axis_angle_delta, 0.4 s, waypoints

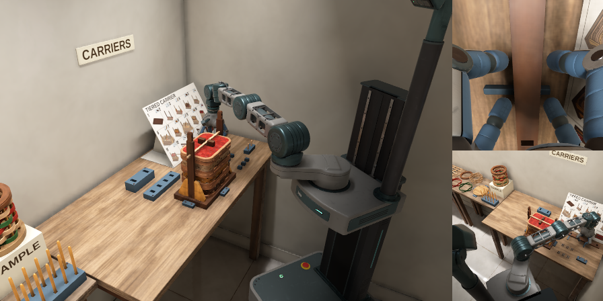R 237 -632 837, 0 1 -100, -15 -99 -1, 64, tips 0 -41 157, 41 0 157, 0 41 157, -41 0 157. Base. Camera 899 775 1646, -41 -77 -49, -89 45 2

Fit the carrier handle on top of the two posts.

position: -0.1 -0.1 -0.9; rotation: -1.00 0.01 -0.07 0.5; thumb: 0.0 0.0 0.0; index: 0.1 0.0 0.0; middle: 0.0 0.0 0.0; ring: 0.0 0.0 0.0
